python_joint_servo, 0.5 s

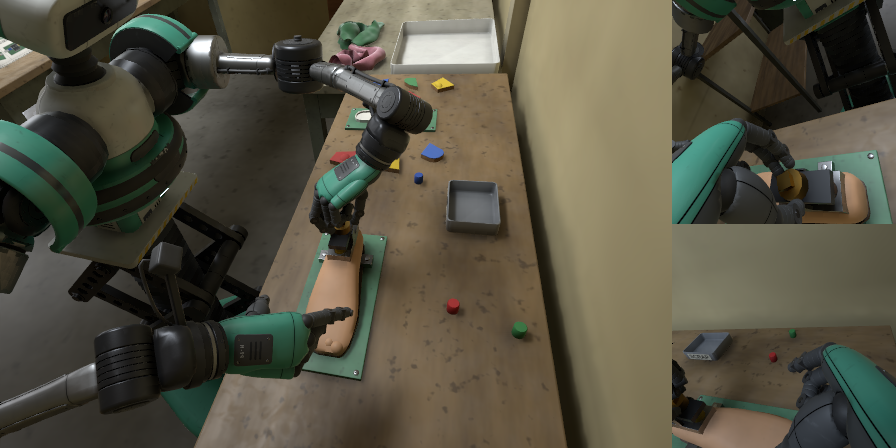R joints -1 65 19 121 -84 54 -144, 471 -246 153, 1 77 -64, 100 -2 0, 72, tips 15 -12 123, 15 106 124, 6 43 75, -10 40 67, -21 39 59. L joints 94 8 -79 59 120 -102 -97, 475 -43 116, -1 -4 -100, 89 45 -3, 30, tips 15 -24 124, 24 -71 125, 7 -68 125, -10 -41 66, -21 -39 59. Torso joints 223. Base. Camera 626 -513 595, -23 68 -70, 97 22 -11
right.servo_j([-0.024, 1.130, 0.331, 2.108, -1.463, 0.949, -2.513])
right.gripper.move(0.072)
right.move_thumb(0.015, -0.012, 0.123)
right.move_index(0.015, 0.106, 0.124)
right.move_middle(0.006, 0.043, 0.075)
right.move_ring(-0.010, 0.040, 0.067)
right.move_little(-0.021, 0.039, 0.059)
left.servo_j([1.648, 0.132, -1.379, 1.021, 2.094, -1.782, -1.696])
left.gripper.move(0.030)
left.move_thumb(0.015, -0.024, 0.124)
left.move_index(0.024, -0.071, 0.125)
left.move_middle(0.007, -0.068, 0.125)
left.move_ring(-0.010, -0.041, 0.066)
left.move_little(-0.021, -0.039, 0.059)
torso.move(0.223)
base.move(0.000, 0.000, 0.000)

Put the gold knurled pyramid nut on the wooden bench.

right.servo_j([-0.024, 1.131, 0.329, 2.110, -1.465, 0.948, -2.509])
right.move_ring(-0.010, 0.040, 0.066)
left.servo_j([1.622, 0.283, -1.358, 1.235, 2.073, -1.555, -1.349])
left.gripper.move(0.027)
left.move_thumb(0.015, -0.030, 0.124)
left.move_index(0.024, -0.072, 0.125)
left.move_middle(0.007, -0.071, 0.125)
left.move_ring(-0.010, -0.041, 0.065)
left.move_little(-0.021, -0.040, 0.059)
